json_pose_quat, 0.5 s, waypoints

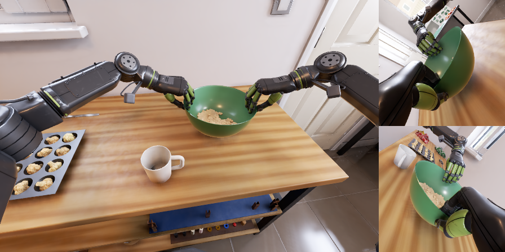R 491 -295 113, 9 33 -94, 24 91 34, 0, tips 15 40 123, 21 51 126, 4 53 125, -12 55 121, -28 62 109. L 551 -70 109, 15 -37 -91, 25 91 -33, 0, tips 14 -42 123, 20 -54 126, 3 -54 125, -12 -58 121, -27 -63 109. Base. Head -9 43. Camera 105 -15 436, 72 -11 -68, -15 -99 0
{"right": {"position": [0.491, -0.295, 0.113], "rotation": [0.025, 0.129, 0.977, 0.170], "gripper": 0.000, "thumb": [0.015, 0.040, 0.123], "index": [0.021, 0.051, 0.126], "middle": [0.004, 0.053, 0.125], "ring": [-0.012, 0.055, 0.121], "little": [-0.028, 0.062, 0.109]}, "left": {"position": [0.551, -0.070, 0.109], "rotation": [0.100, 0.110, 0.972, -0.181], "gripper": 0.000, "thumb": [0.014, -0.042, 0.123], "index": [0.020, -0.054, 0.126], "middle": [0.003, -0.054, 0.125], "ring": [-0.012, -0.058, 0.121], "little": [-0.027, -0.063, 0.109]}, "base": [0.000, 0.000, 0.000], "head": [-0.156, 0.751]}

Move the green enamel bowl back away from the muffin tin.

{"right": {"position": [0.481, -0.383, 0.112], "rotation": [0.025, 0.131, 0.976, 0.170], "thumb": [0.020, 0.071, 0.108], "index": [0.019, 0.031, 0.116], "middle": [0.004, 0.046, 0.121], "ring": [-0.012, 0.051, 0.120], "little": [-0.028, 0.059, 0.108]}, "left": {"position": [0.542, -0.157, 0.108], "rotation": [0.102, 0.106, 0.972, -0.183], "thumb": [0.017, -0.072, 0.108], "index": [0.020, -0.034, 0.116], "middle": [0.005, -0.045, 0.121], "ring": [-0.012, -0.055, 0.120], "little": [-0.027, -0.061, 0.109]}, "head": [-0.154, 0.751]}
